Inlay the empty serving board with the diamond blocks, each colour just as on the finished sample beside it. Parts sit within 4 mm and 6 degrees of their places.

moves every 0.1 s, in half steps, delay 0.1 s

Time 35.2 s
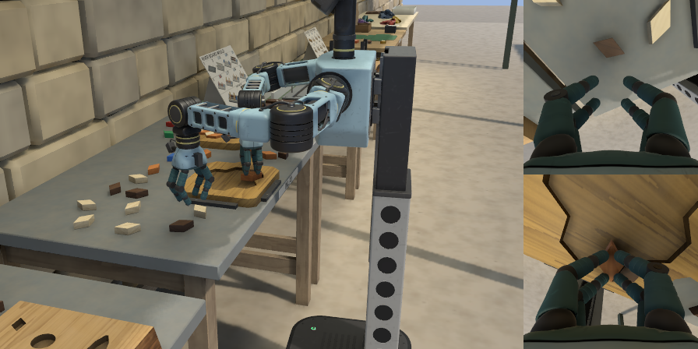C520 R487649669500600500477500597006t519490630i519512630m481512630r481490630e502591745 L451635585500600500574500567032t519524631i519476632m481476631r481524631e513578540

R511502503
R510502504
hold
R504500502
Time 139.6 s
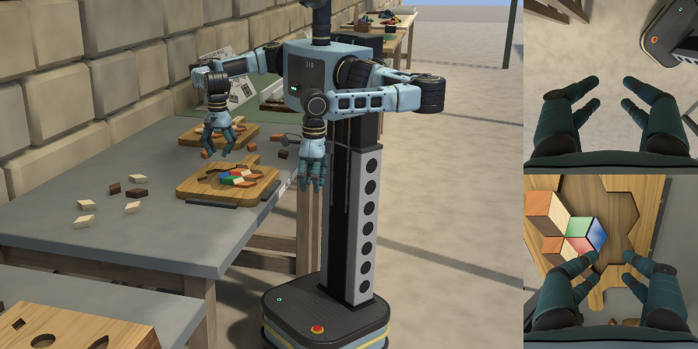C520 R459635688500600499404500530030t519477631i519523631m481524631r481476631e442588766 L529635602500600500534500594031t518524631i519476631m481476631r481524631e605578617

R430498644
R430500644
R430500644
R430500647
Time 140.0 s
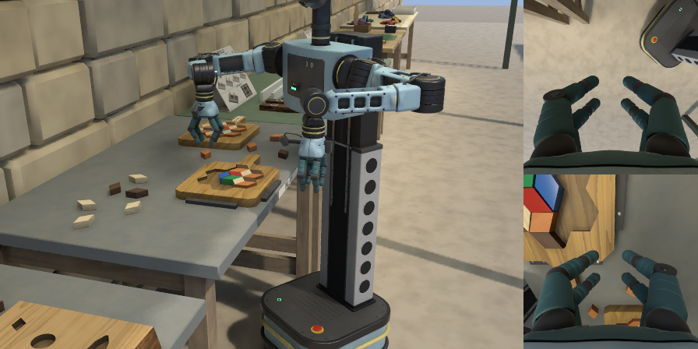C520 R446634712500600499404500530030t519477631i519523631m481524631r481476631e442587792 L529635602500600500534500594031t518524631i519476631m481476631r481524631e605578617

R430500647
R430502647
R430502644
R433502638
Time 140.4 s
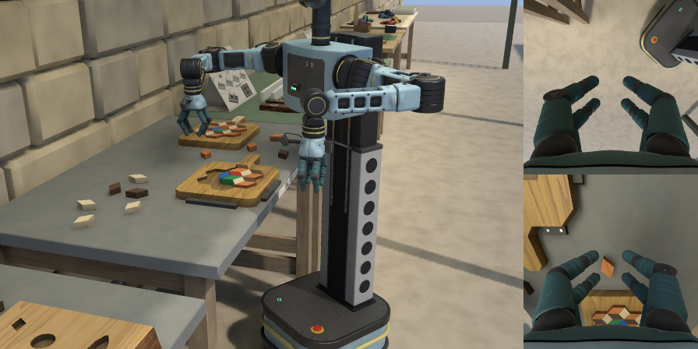C520 R434634737500600499404501530030t519477631i519523631m481524631r481476631e452584814 L529635602500600500534500594031t518524631i519476631m481476631r481524631e605578617

R436502630501500501500
R446500612
R458500587
R473498556
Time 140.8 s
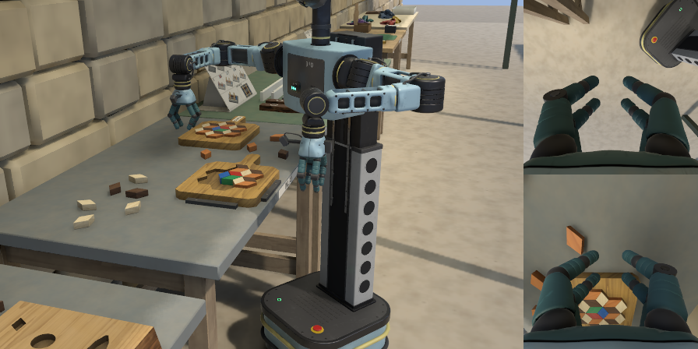C520 R423635758500600499404501530030t519477631i519523631m481524631r481476631e461580826 L529635602500600500534500594031t518524631i519476631m481476631r481524631e605578617

R487498529
hold
hold
R503500500500500500500
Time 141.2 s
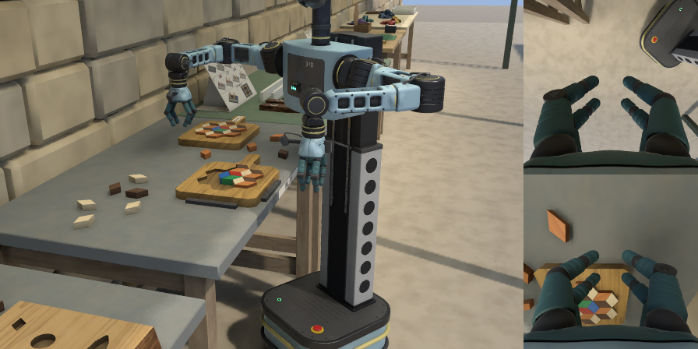C520 R420635764500600500404500530030t519477631i519523631m481524631r481476631e463580828 L529635602500600500534500594031t518524631i519476631m481476631r481524631e605578617

hold
B500501498
B501505492
B503511484
B505517475
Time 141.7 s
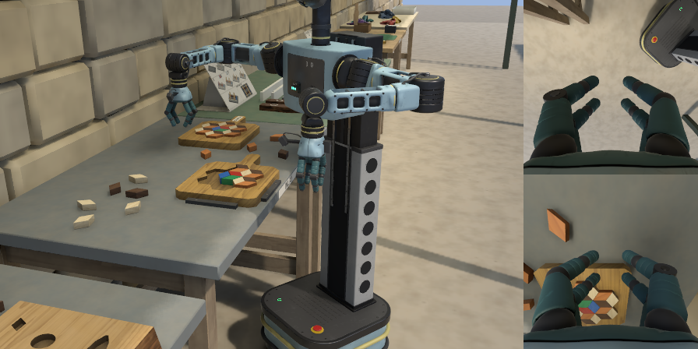C520 R421635765500600499405500531030t519477631i519523631m481524631r481476631e466580828 L527634602500600500536500593031t518524631i519476631m481476631r481524631e602578614

B507523466
R503498497 B509529458
B510534451
B512538444
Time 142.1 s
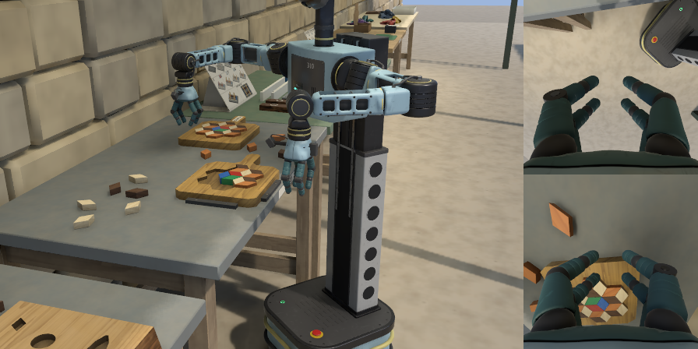C520 R428635768500600499409500541030t519477631i519523631m481524631r481476631e480580826 L516635595500600500546500589031t518524631i519476631m481476631r481524631e590578597

B514541438
B515545432
B516548427
B517551423
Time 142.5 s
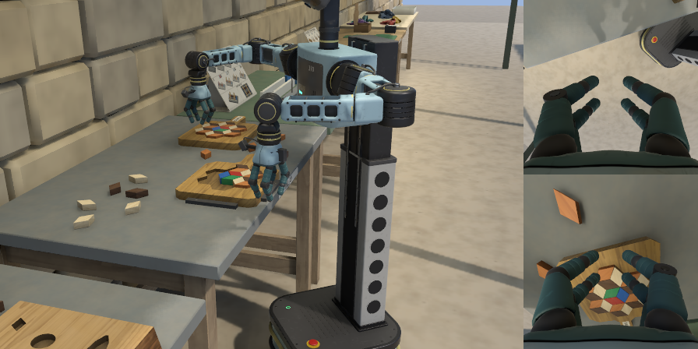C520 R441635774500600499418500558030t519477631i519523631m481524631r481476631e504580820 L494635587500600500562500579031t518524631i519476631m481476631r481524631e566578574

B518553421
B518554419
B519555417
B519555417
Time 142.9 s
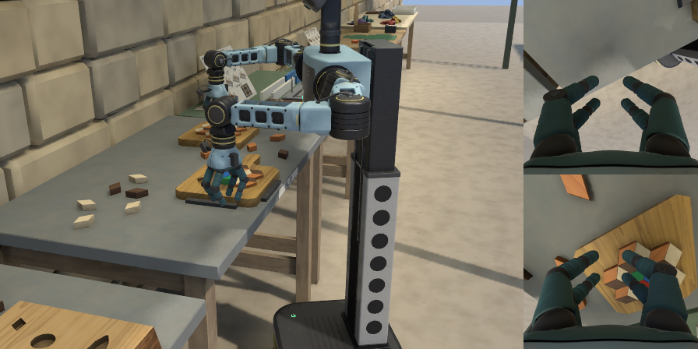C520 R458635776500600500435500576030t519477631i519523631m481524631r481476631e531580806 L465635582500600500579500562031t518524631i519476631m481476631r481524631e532578552

B519555418
B518553419
B518552422
B517549426
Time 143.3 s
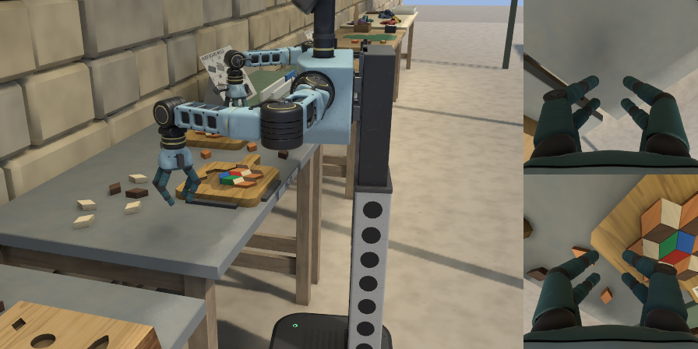C520 R476635775500600500455500589030t519477631i519523631m481524631r481476631e554580787 L435635585500600500591500540031t518524631i519476631m481476631r481524631e493578540

B516547430
B514543435
B512539441
B511535448
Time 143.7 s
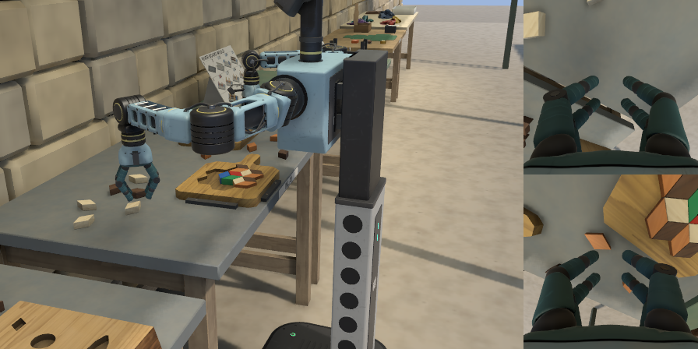C520 R489635770500600500474500597030t519477631i519523631m481524631r481476631e568580767 L411635593500600500598500521031t518524631i519476631m481476631r481524631e460578537

B509530455
B507525463
B506519471
B504514480
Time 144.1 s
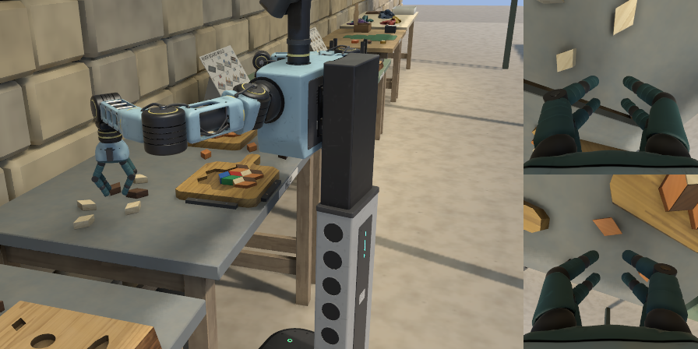C520 R498635766500600500487500599030t519477631i519523631m481524631r481476631e575580754 L397635600500600500600500508031t518524631i519476631m481476631r481524631e441578538

B502508488
hold
hold
hold
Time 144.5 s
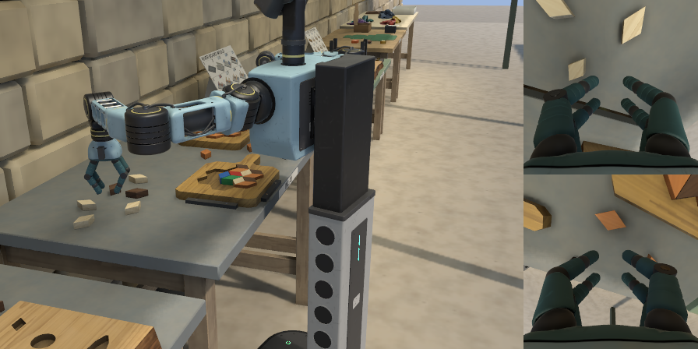C520 R500635765500600500490500599030t519477631i519523631m481524631r481476631e576580752 L394635602500600500600500505031t518524631i519476631m481476631r481524631e437578539

hold
hold
hold
hold
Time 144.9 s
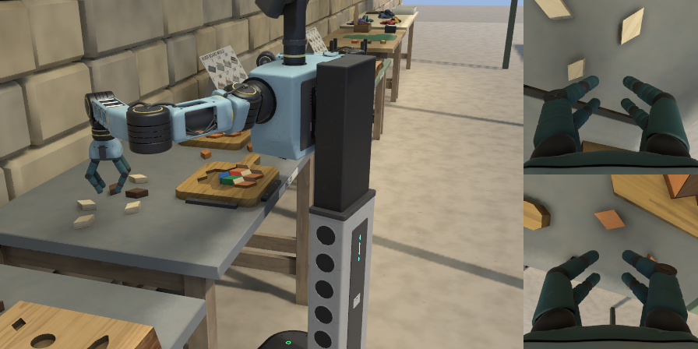C520 R500635766500600500490500599030t519477631i519523631m481524631r481476631e576580752 L394635602500600500600500505031t518524631i519476631m481476631r481524631e437578539

hold
L502504528500478500500t500498500i500502500m500502500r500498500
L501510562500458500500t500496499i500505499m500505499r500495499
L502514606500442500500t500499500i500501500m500501500r500499500
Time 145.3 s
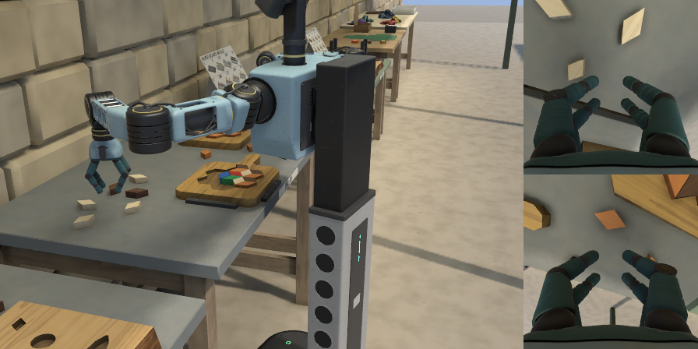C520 R500635765500600500490500599030t519477631i519523631m481524631r481476631e576580752 L394635605500600500599500512030t518523631i519477631m481477631r481523631e434577542

L501516634500438500500
L503516651500436500500t500501500r500501500
L503516657501436501500e430478630
L505514659501436501500e441482641
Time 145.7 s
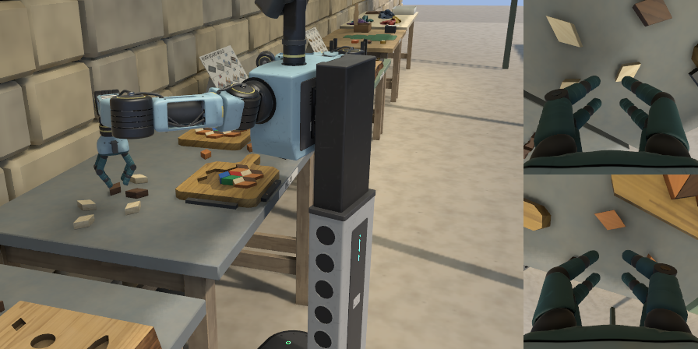C520 R500635766500600500490500599030t519477631i519523631m481524631r481476631e576580752 L394638628501600499588500547028t518522631i519478631m481478631r481522631e421573561

L503514657501436501500e455486645
L503518657503436503500
L503522657503436503500
L503534654503438503500
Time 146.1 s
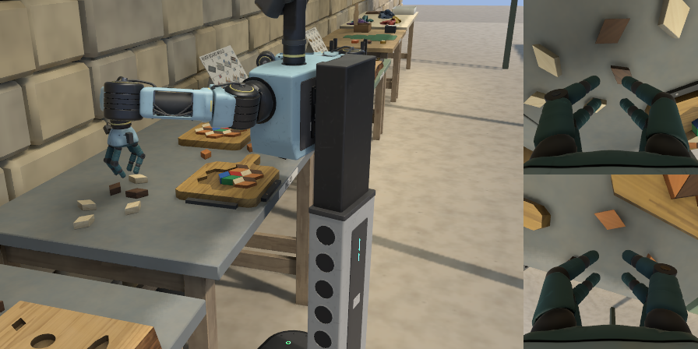C520 R500635766500600500490500599030t519477631i519523631m481524631r481476631e576580752 L394641655501600499564501577028t518522631i519478631m481478631r481522631e414572587

L503544646504438502500
L503552616504446502500
L502552581503456503500
L502544542503472503500
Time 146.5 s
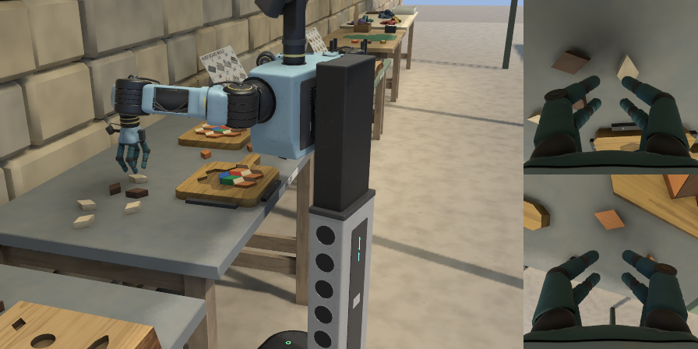C520 R500635766500600500490500599030t519477631i519523631m481524631r481476631e576580752 L394649679501600499533500594028t518522631i519478631m481478631r481522631e417578609

L500534517
L500522503
L499510499
L500502497500500500500
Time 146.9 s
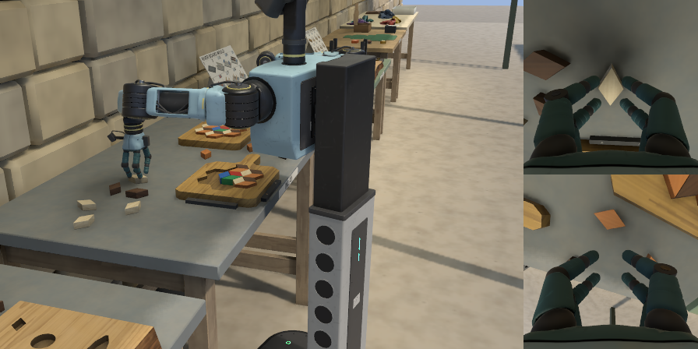C520 R500635766500600500490500599030t519477631i519523631m481524631r481476631e576580752 L394655683500600500524500597028t518522631i519478631m481478631r481522631e418580612

hold
hold
L501502499500502500500t500496500i500504500m500505500r500496500
L501504499501506501500
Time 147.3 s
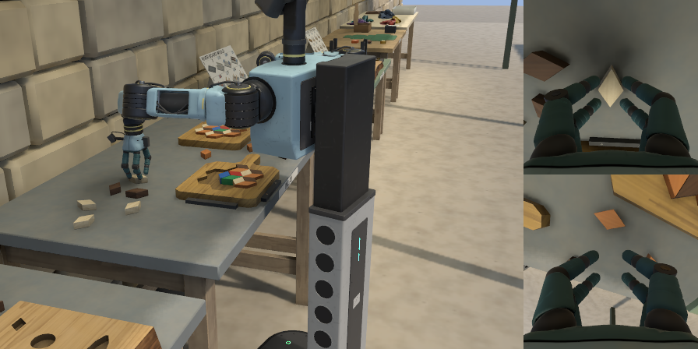C520 R500635766500600500490500599030t519477631i519523631m481524631r481476631e576580752 L394655683500600500524500597028t518522631i519478631m481478631r481522631e418580613

L501504499t500496500i500505500r500496500
Lt500496500i500504500m500505500r500496500
Lt500496500i500504500m500504500r500496500
Lt500496500i500504500m500504500r500496500
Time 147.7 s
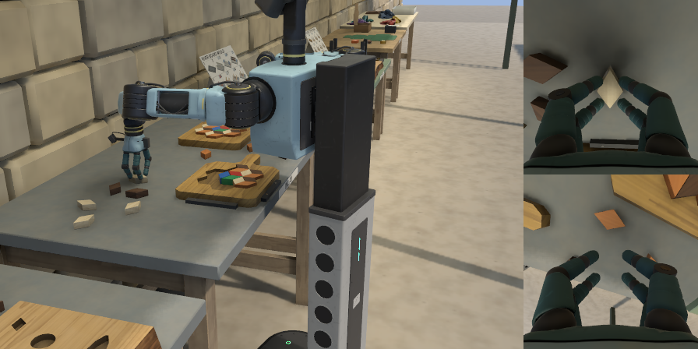C520 R500635766500600500490500599030t519477631i519523631m481524631r481476631e576580752 L394656683499600500527500596017t518517631i519483631m481484631r481517631e418581613

Lt500496500i500504500m500505500r500496500
Lt501500500i500501500m500501500r500499500
Lt500496498i500508497m500508497r500493497
Lr500492497
Lt500495498i500508497m500508497r500492497
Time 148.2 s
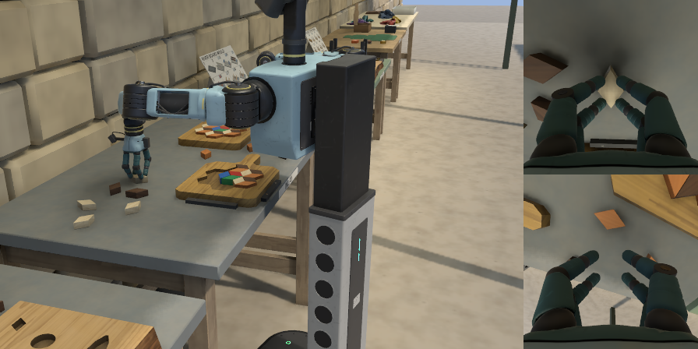C520 R500635766500600500490500599030t519477631i519523631m481524631r481476631e576580752 L394656683499600500527500596010t519513630i519487630m481488631r481513630e418580613

L500500497i500506498m500506498r500494498
L500490497t500496499i500507497m500507497r500493497
L503474497500498500500t500495499i500508497m500508497r500491497
L511452497500490500500t500494498i500509496m500509496r500490496
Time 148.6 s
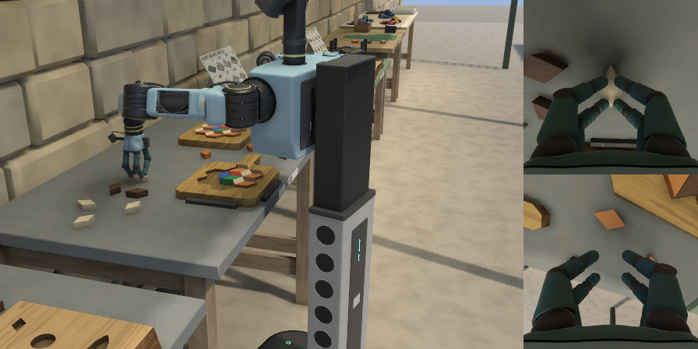C520 R500635766500600500490500599030t519477631i519523631m481524631r481476631e576580752 L394654683500600500526500596007t519512630i519489630m481490630r481512630e418580612

L525436501500478500500i500511496m500511496r500489496
L554432501501458499500t500493497i500512495m500512495r500488495
L582438505501442499500t499492497i500513494m500513494r500486494e500454492
L610458506499430499500t499491496i500514493m500514493r500485493
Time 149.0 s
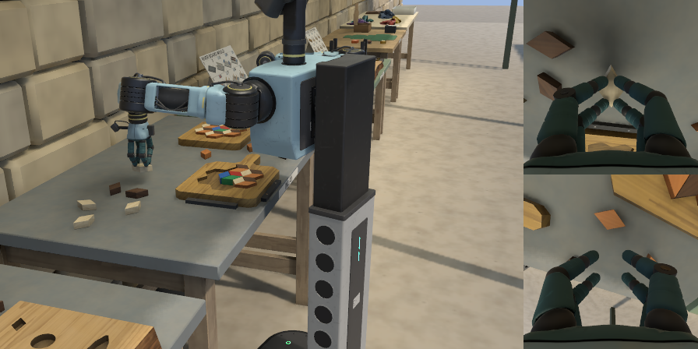C520 R500635766500600500490500599030t519477631i519523631m481524631r481476631e576580752 L402643684499600501505499600007t519512630i519489630m481490630r481512630e417573610

L629478507499426499500t499490496i500516493m500515493r500484493
L638492509499426499500
L643498511500426497500
L644500509500426497500
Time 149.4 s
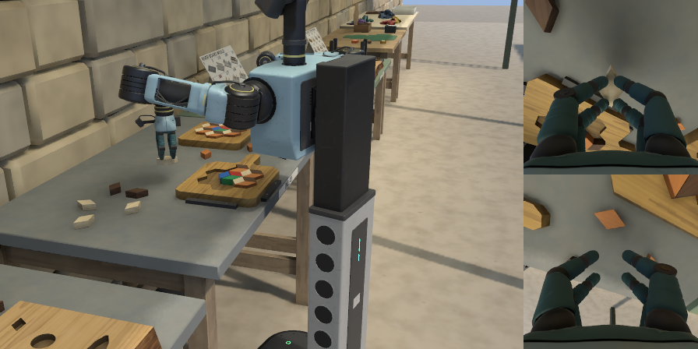C520 R500635766500600500490500599030t519477631i519523631m481524631r481476631e576580752 L425641686499600500462499592006t519512630i519489630m481490630r481511630e418568611

L644500509500424497500
L644500509500424497500
L641500509500426497500
L633506509499428499500
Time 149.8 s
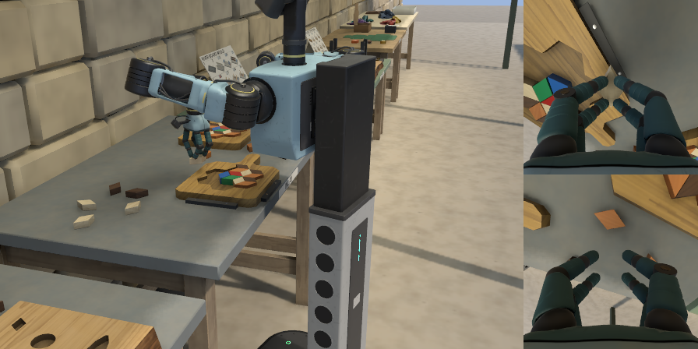C520 R500635766500600500490500599030t519477631i519523631m481524631r481476631e576580752 L450641688500600500425500566006t519512630i519489630m481490630r481511630e422565619

L621510509500432500500
L599516505501442499500
L572516503501456499500e527498540
L541512500500474497500e518498524
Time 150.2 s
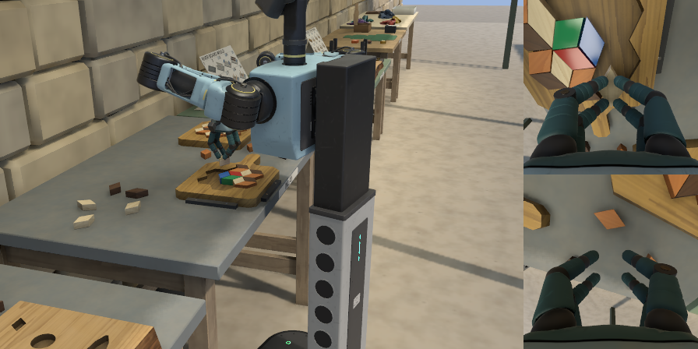C520 R500635766500600500490500599030t519477631i519523631m481524631r481476631e576580752 L468643690499600500406499535006t519512630i519489630m481490630r481511630e428564629

L518506499
hold
hold
hold
L503500497
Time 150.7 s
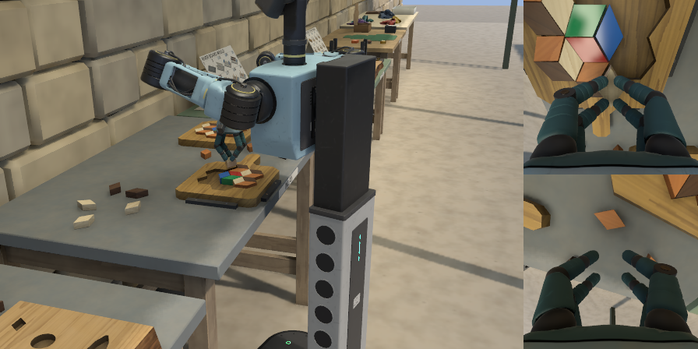C520 R500635766500600500490500599030t519477631i519523631m481524631r481476631e576580752 L470644690500600500405500531006t519512630i519489630m481490630r481511630e429563630

L504504499500504500500
L504508499
L503512500
L501512499
L502512496
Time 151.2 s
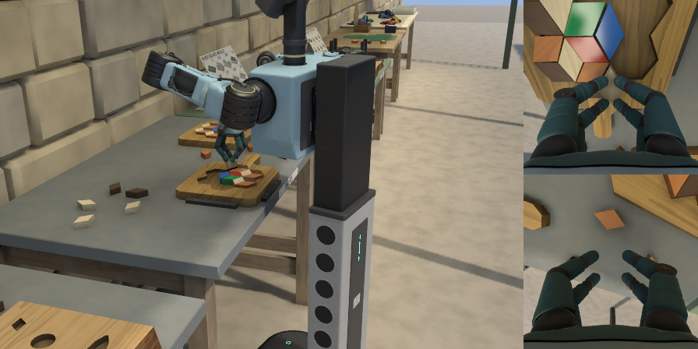C520 R500635766500600500490500599030t519477631i519523631m481524631r481476631e576580752 L471645690500600499405500532006t519512630i519489630m481490630r481511630e430564631

L503508492
L504508490
L504508493
L502510496
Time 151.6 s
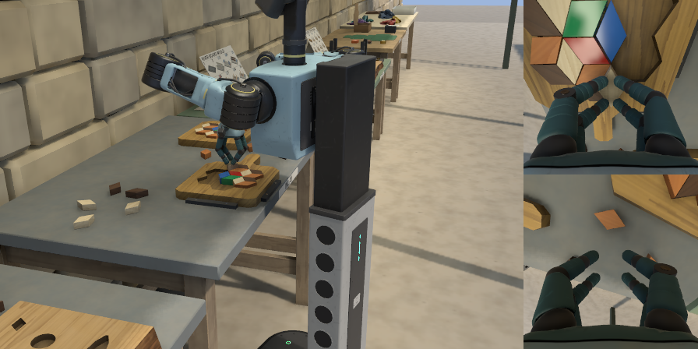C520 R500635766500600500490500599030t519477631i519523631m481524631r481476631e576580752 L471647689500600500405500532006t519512630i519489630m481490630r481511630e430565631

L500510497
L500512497
L503510497
L506508497
